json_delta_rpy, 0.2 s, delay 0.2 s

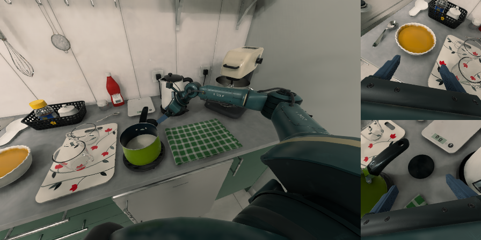R 589 -222 91, 47 51 -72, 72 -69 -1, 110. L 463 350 163, 78 12 -61, 15 -99 -1, 90. Base. Head -30 38. Camera 104 -43 452, 68 -39 -62, -50 -87 0

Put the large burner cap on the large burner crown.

{"right": {"position": {"x": 10.5, "y": 4.4, "z": -16.9}, "rotation": {"roll": 2.1, "pitch": -1.5, "yaw": 4.1}}}
